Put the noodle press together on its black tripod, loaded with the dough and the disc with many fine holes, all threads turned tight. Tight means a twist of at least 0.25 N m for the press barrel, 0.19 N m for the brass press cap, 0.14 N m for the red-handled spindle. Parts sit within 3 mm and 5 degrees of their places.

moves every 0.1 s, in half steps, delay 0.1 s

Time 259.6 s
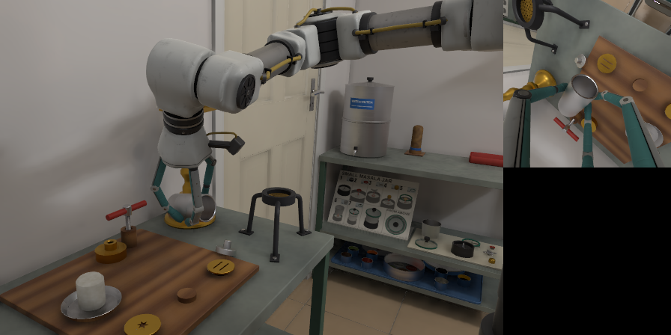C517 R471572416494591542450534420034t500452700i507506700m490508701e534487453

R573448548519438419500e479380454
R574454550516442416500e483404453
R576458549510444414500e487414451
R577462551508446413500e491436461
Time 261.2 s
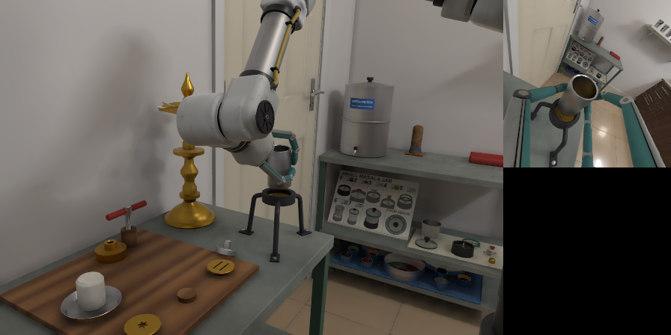C517 R520555450551543575584496445034t500452700i506506700m490507701e528457440

hold
R501500497497500503500
R501504497493500505500
R502508499490500506500
R504510499488500507500
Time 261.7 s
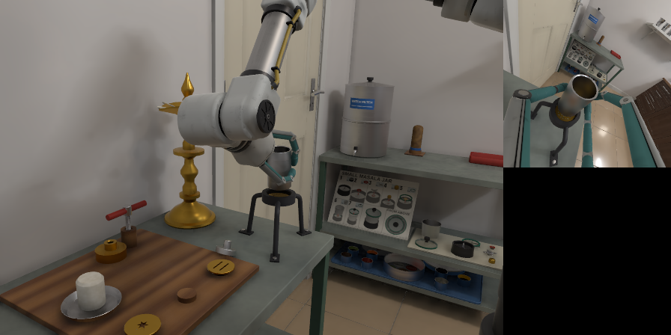C517 R520556450550544574584496445034t500452700i506506700m490507701e529457441

R502514499490498506500
R501516497493500505500
R501516497497500503500
R500514496
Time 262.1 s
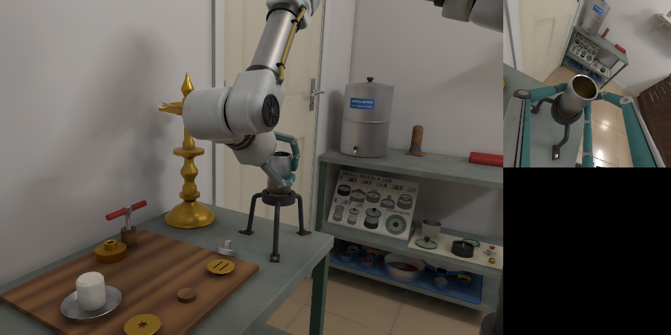C517 R520559450549551571584496446034t500452700i506506700m490507701e531457444

hold
hold
hold
Rt500503500i501500500m500499499
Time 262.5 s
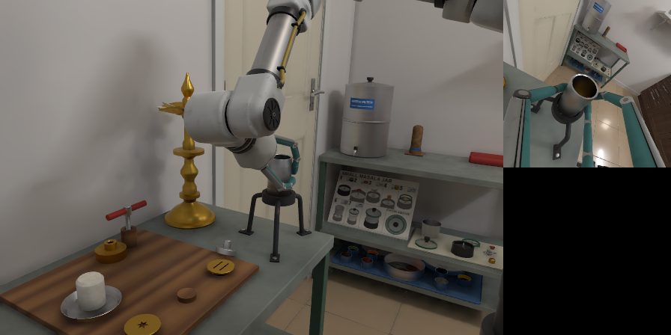C517 R520561450548551571584497445033t500452700i507506700m490508701e531458445

Rt500499500i499500500m500500501
Ri501500500m499500500
Rt500499500m498499500
Rt500499500i501500500m497500500
Rt500498500i502501500m496500500
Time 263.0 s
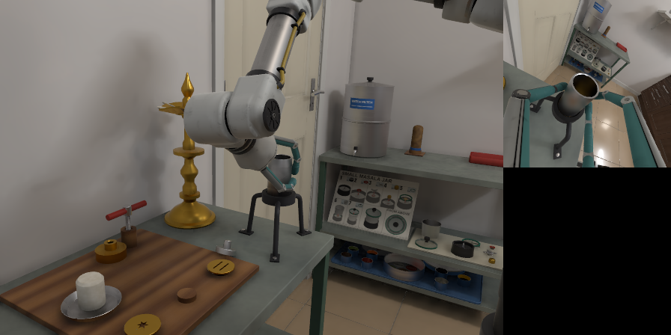C517 R520561450548551571584497446038t500449700i509508700m490510701e531458444

Rt500492500i512505499m488504499
Rt500487500i521510499m477510498
Rt500491499i522511499m477511498
Rt500498499i518510500m483509499
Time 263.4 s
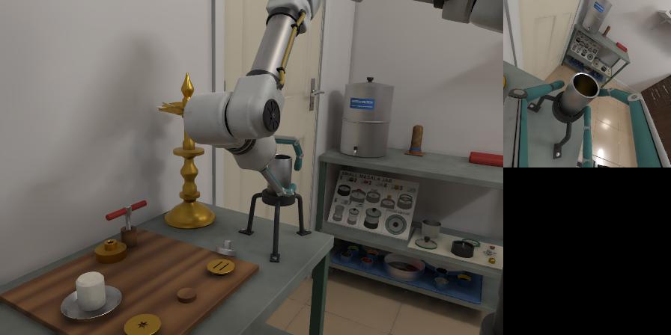C517 R520561450548551571584496446067t500439700i524515700m473516700e530458444

Rt500503500i510505500m493504500
R501496497t500504500
R500494500496500501500t500504500
R500490500491500506500t500505500
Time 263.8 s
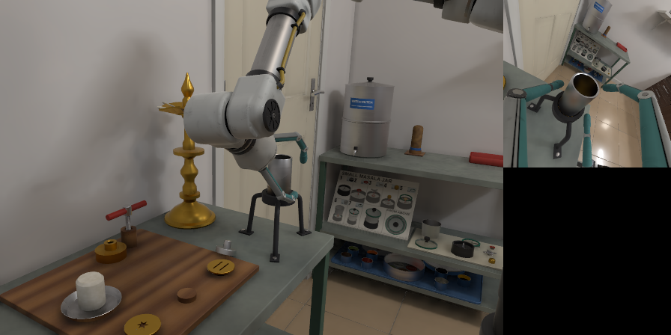C517 R520561450548551571584496446084t500441699i537522699m462522699e530458444

R499486503483500511500t500505500
R500480504471500520500t500505500
R499474507463500526500t500504500e588448579
R497472510456500531500t500504500e607448588
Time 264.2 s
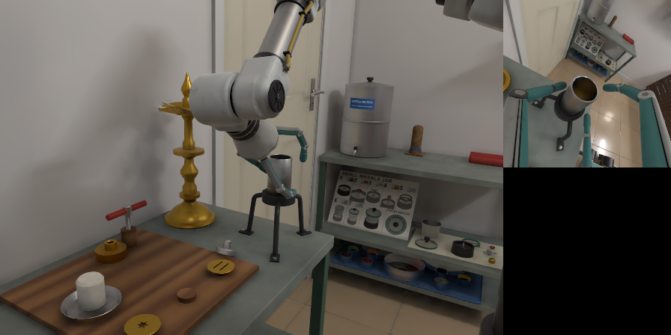C517 R520560450545560566584496446081t500446699i537522699m462522699e535455450

R497472510451496533500t500504500
R496474510447492530500t500504500
R497476510443478523500t500505500
R498480512440458516500t500505500
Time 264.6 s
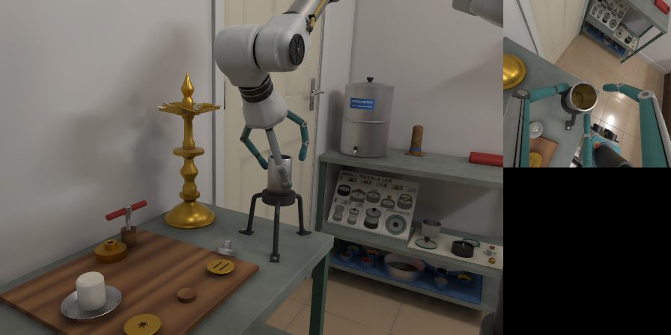C517 R518558451530584545586496450077t500452699i537522699m462522699e554447465

R498484512438436512500e649520580
R498488512440420511500e644532569
R497490510445412514500e632536554
R497492510454410514500e620546546
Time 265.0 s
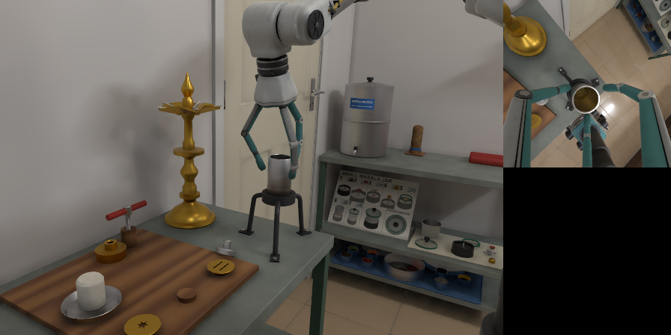C517 R517556452515596523597490479075t500456699i537522699m462522699e578449479

R499494507465420514500e595540533
R499496503475438512500
R500496500486460508500
hold
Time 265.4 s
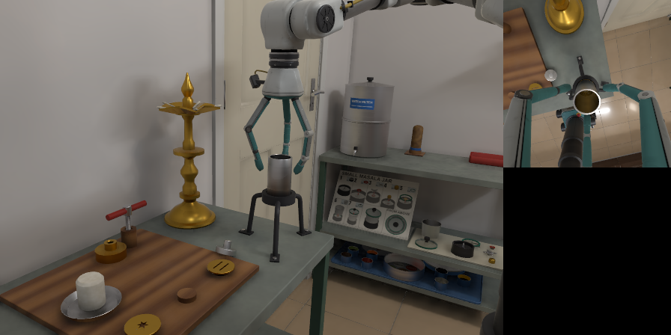C517 R516556452501600502596499529075t500456699i537522699m462522699e594455485

R499498498
R499498498498498501500
hold
R501498497
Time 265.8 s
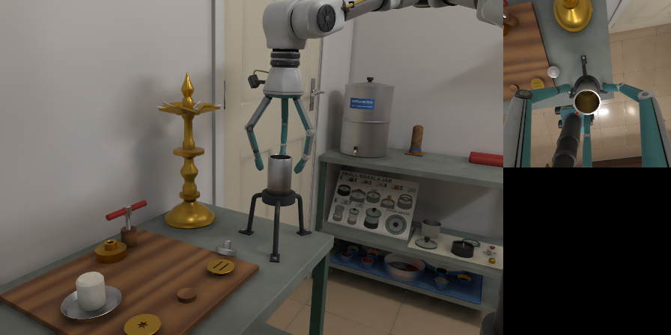C517 R515556452499600500594501534075t500456699i537522699m462522699e597456485

Rt500503500i498499500m502499500
Rt500505500i496497500m504497500
Rt500505500
Rt500505500i496497500m504498500
Rt500505500i496498500m504498500
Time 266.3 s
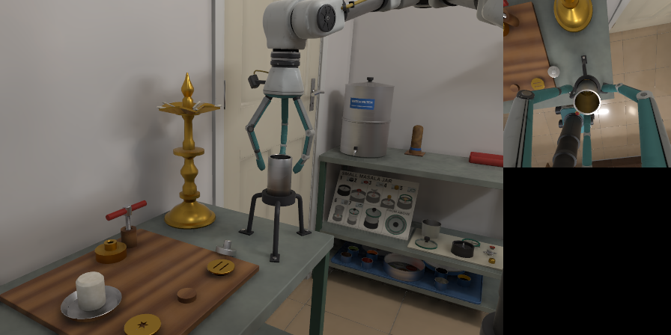C517 R515556452499600500594501534067t500460699i534519699m465520699e597456485

Rt500505500i496498500m504498500
Rt500505500i496498500m504498500
Rt500505500i496498500m504498500
Rt500505500i496498500m504498500
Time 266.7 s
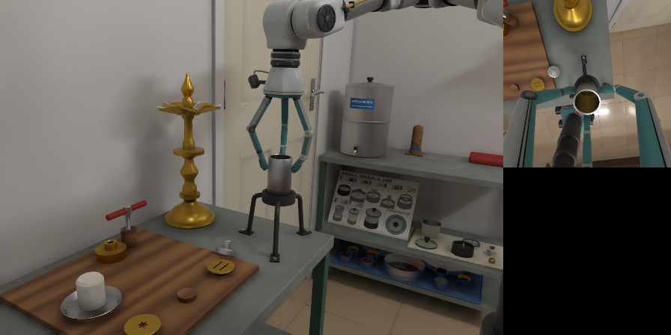C517 R515556452499600500594501534056t500467699i530517700m469518700e597456486

Rt500505500i496498500m504497500
Rt500499500i496498500m504497500
Rt500502500i498499500m502499500
Rt500511497i487492496m513493496
Rt500522494i476486492m524486492
R500498496500504500500t500527491i468482488m532482488
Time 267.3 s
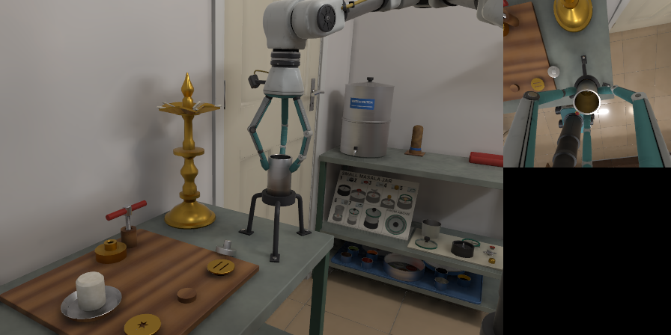C517 R515556452499600500594501534047t500470699i526515699m474515699e597456486

R501498497502528499500i469482488
R501498497502560499500
R501496497500596500500t500524493e504492499
R501496497500626500500m530481489
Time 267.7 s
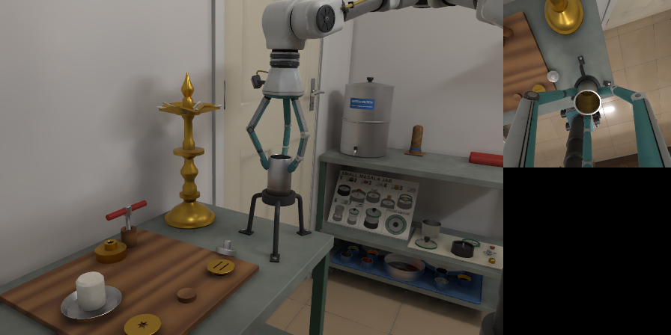C517 R515556452500600500598500522045t500472698i525514699m474516699e597457485

R503496497500642500500
R503498497500650500500e501492497
R503498497500652500500
R503498497502652499500
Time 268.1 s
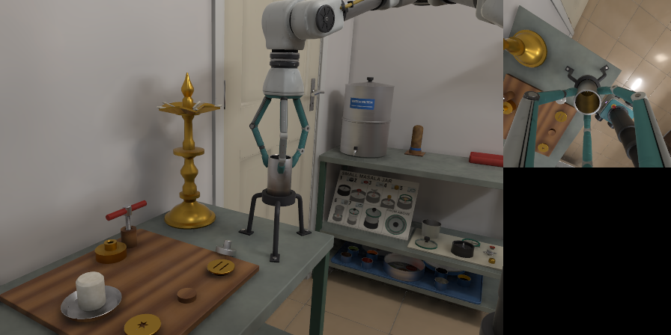C517 R515556452500600500580500441045t500472699i525514699m474515699e596455485

R502498495502652499500e497490497
R502498495502654499500
R502496495500654500500e499490496
R500498496500654500500
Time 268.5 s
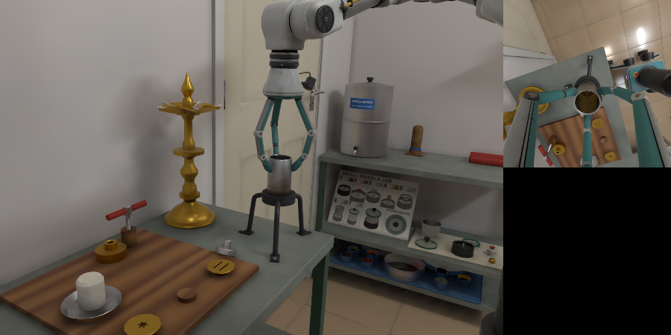C517 R516556452500600501507501400045t500472699i525514699m474515699e595453484

R500498496500654500500e504514505
R500496496500654500500
R500496496500654500500i468483488
R500498496502652499500
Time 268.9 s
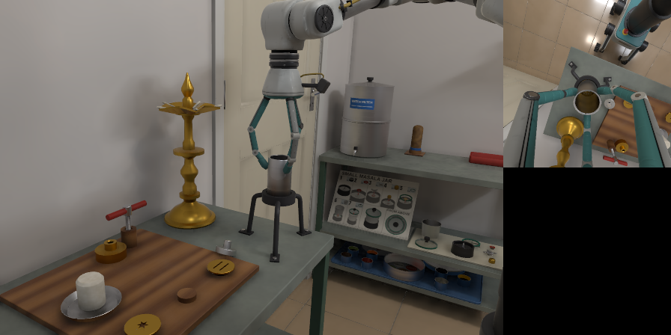C517 R516556452501600500428501430045t500472699i525514699m474515699e595454485

R500498496502652499500e502496499
R499498496502652499500
R499496496500654500500e503488497
R499496496500654500500
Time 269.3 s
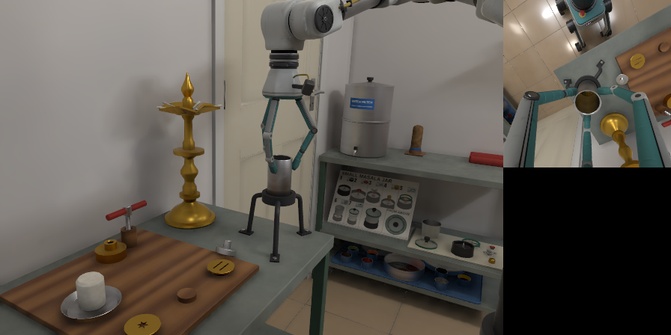C517 R516556452501600500400501509045t500472699i525515699m474515699e595454484

R499498498500654500500e509512505
R499498498500654500500
R499498498500654500500
R499496498500652500500
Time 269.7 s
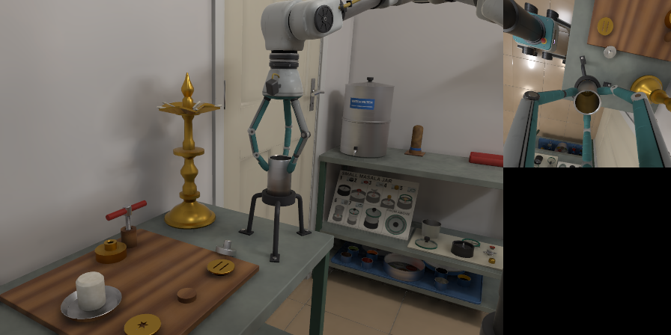C517 R515557452500600499443501582045t500472699i525515699m474515699e596454485

R499496498502652499500e507500501
R501496497502650499500e504494499
R501496497500634500500
R501498497500612500500
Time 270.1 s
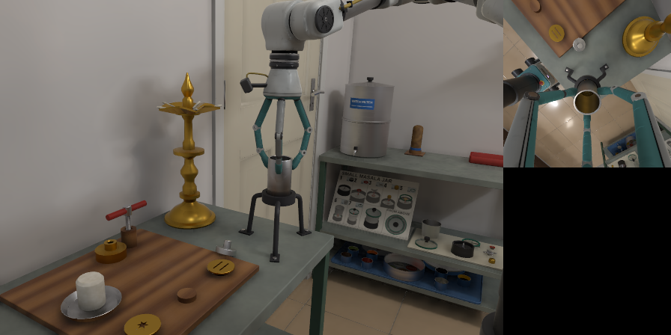C517 R515557452500600499514501599045t500472699i525515699m474515699e596454485

R501496497500572500500t500523493m531482488
R501496497500538500500
hold
hold
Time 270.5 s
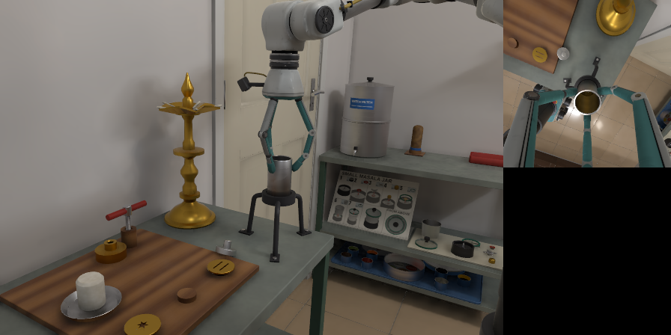C517 R515557452500600499560501580045t500472698i525515699m474515699e596454484

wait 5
R501494497
hold
hold
Rt500512497i483491495m516490495
Rt500501500i500500501m500500501
Rt500499500i501500500m499500500
Rt500499500i501501500m499501500
Rt500498499i501501499m499501499
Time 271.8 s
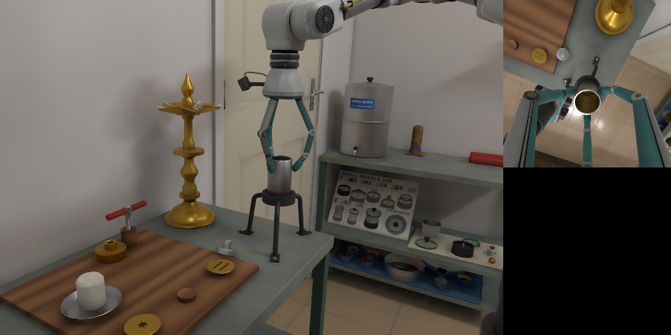C517 R515556452500600499561501579049t500470699i527515700m473516700e596454485

Rt500498500i502501500m498501500
Rt500493500i505503500m495503500
Rt500494501m496502500
hold
hold
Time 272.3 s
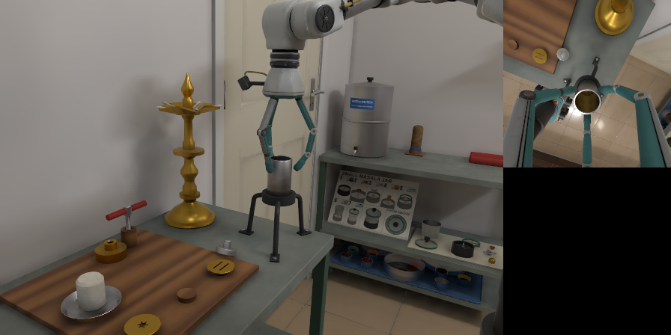C517 R515556452500600499561501579060t500464699i531518700m468519699e596454485

R501498497502486499500e502496499
R501498497502460499500
R501498497500424500500
R501498497500392500500e506508504
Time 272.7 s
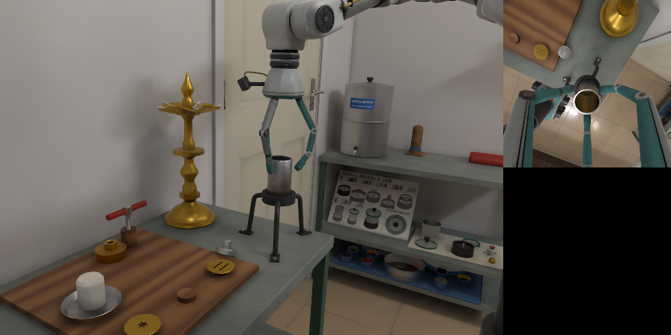C517 R515556452500600500551500586062t500463699i532519700m468519699e596453484

R501498497501370502500
R500498496501360502500e508506503
R500498496500356500500
R500496496500354500500
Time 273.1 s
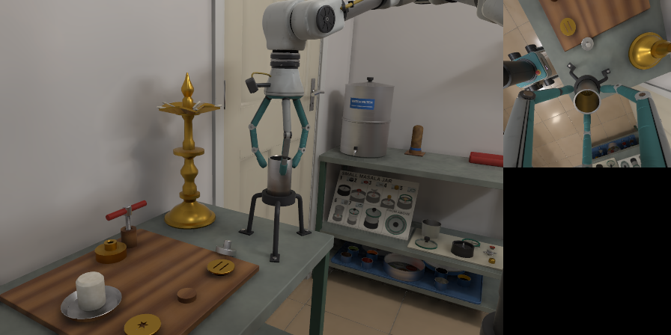C517 R515556452500600500481500598062t500463699i532519700m468519699e596454485

R501496497500352500500e506512504
R501496497500352500500
R501498497502354499500e506508504
R501498497502354499500
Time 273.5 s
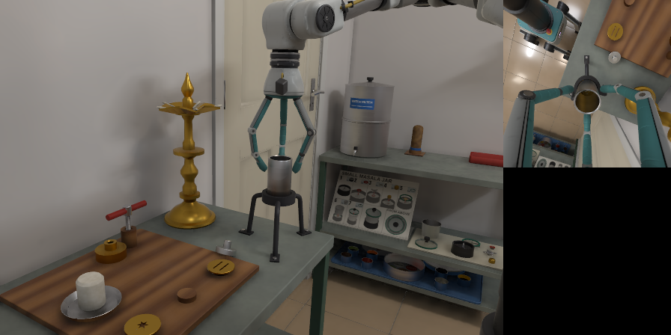C517 R516556452500600499415500552062t500463699i532519700m468519699e597456485

R501498497500354500500e503510503
R501498497500352500500
R499496498500352500500e503510503
R499498498500352500500
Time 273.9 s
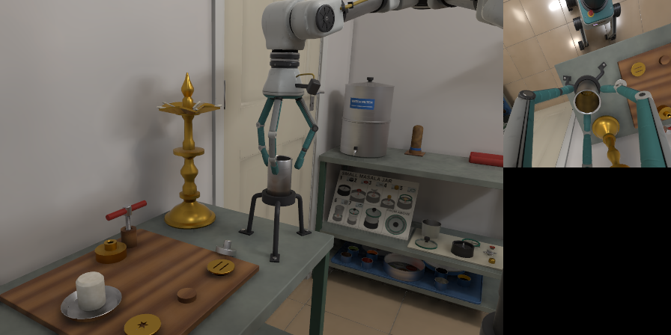C517 R516556452500600500404500472062t500463699i532519700m468519699e597457486

R499496498500354500500e505506502
R501498497500354500500
R501496497500364500500e505506502
R500498496500380500500
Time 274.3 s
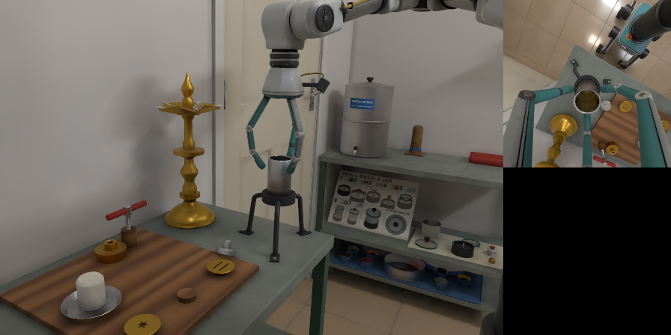C517 R515556452500600500447500415062t500463699i532519700m468519699e597458486

R500498496500412500500
R500498496500448500500
hold
hold
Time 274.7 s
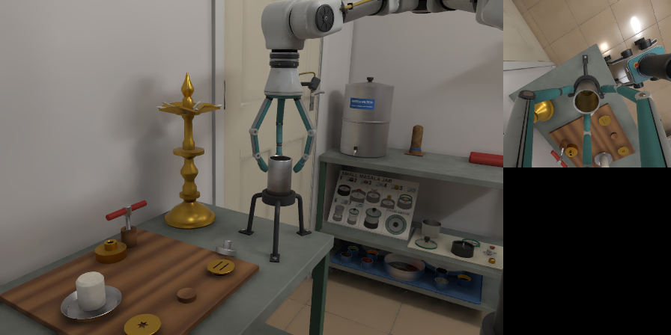C517 R516556452500600500500500400062t500463699i532519700m468519699e597459486

hold
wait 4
R499500498
hold
hold
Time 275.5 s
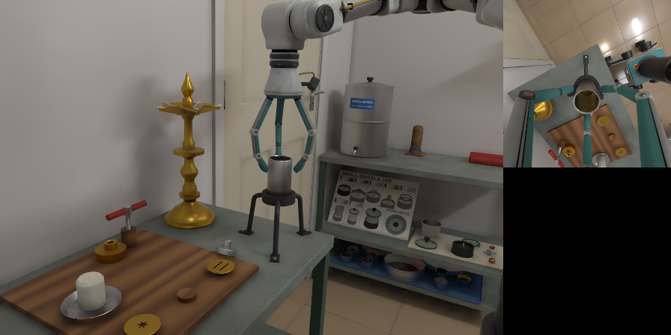C517 R516556452500600500503500400062t500463699i532519700m468519699e597460486

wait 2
Rt500505500i496498500m504497500
hold
Rt500505500i496498500
Rt500505500i496497500m504498500
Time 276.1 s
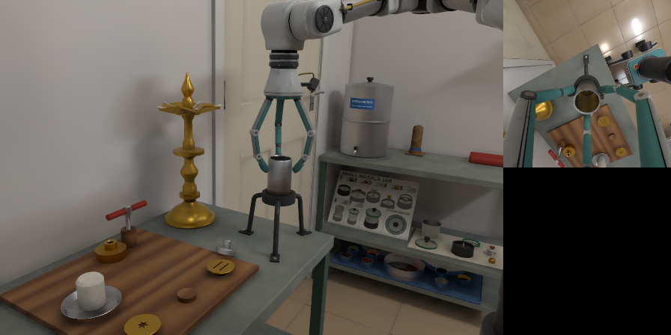C517 R515556452500600500503500400055t500466699i530517700m470517699e597460486

Rt500505500i496497500m504498500
Rt500500501i496497500m504498500
Rt500501500i498499500m501500500
Rt500511497i487493496m512493496
Rt500521494i476486492m524486492
Rt500527491i468481487m532482488
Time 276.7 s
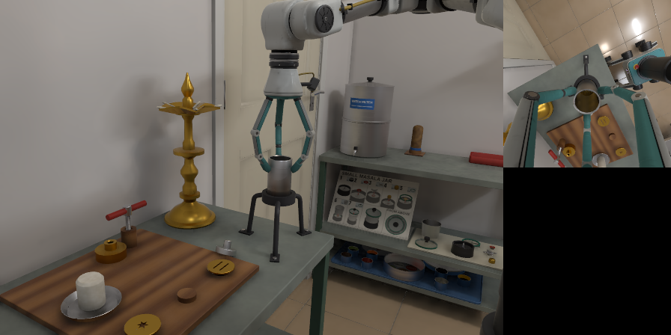C517 R515556452500600500503500400049t500469700i527515700m473515700e597460486

R500496496501514502500t500525492
R500496496501542502500i468482488e504494499
R502496495500576500500m530481489
R500496496500608500500
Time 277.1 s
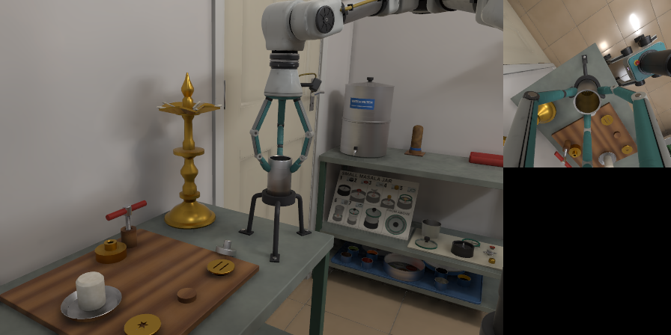C517 R515557452500600500490500400045t500472699i526514699m475515699e597460486

R500496496502630499500e502494499
R500496496502642499500
R500496496502646499500e499494498
R500496496500646500500e504494499
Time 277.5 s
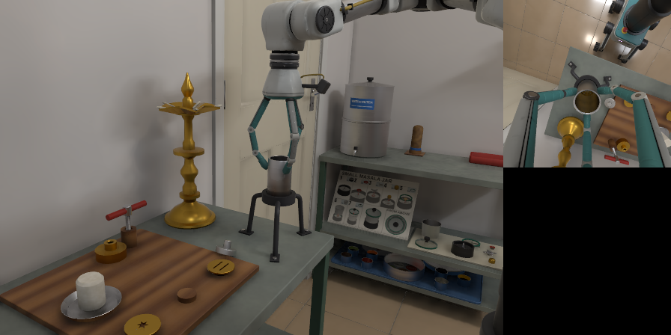C517 R516557452500600500427500431045t500471699i525514699m475514699e596458486

R500496496500648500500
R500496496500648500500e504492499
R500496496500648500500
R500496496502648499500
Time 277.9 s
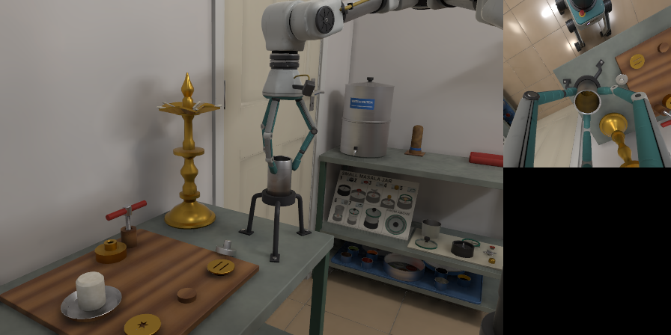C517 R516557452500600500400500508045t500472699i525515699m474514699e596457486

R500496496502648499500e501490497
R499496496502648499500
R499496498500648500500
R501496497500648500500e504494499
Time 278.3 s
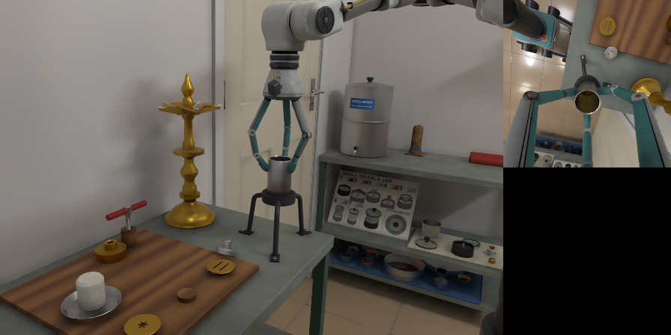C517 R515557452500600500439500579045t500472698i525515699m474515699e596455485

R501496497500648500500m532482488
R501496497500646500500e503488497
R501496497500636500500
R501496497500620500500
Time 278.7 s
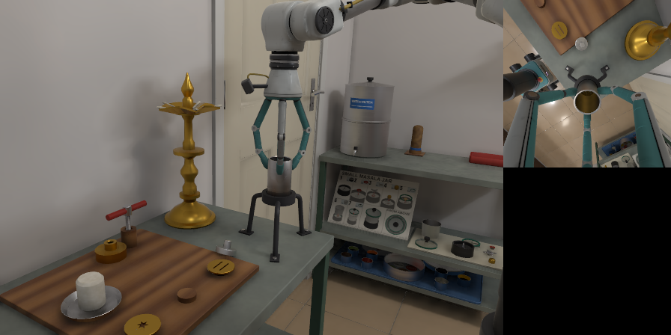C517 R515557452500600500517500598045t500472698i526515699m475515699e595454485

R501496497500590500500
hold
R501496497500524500500
hold
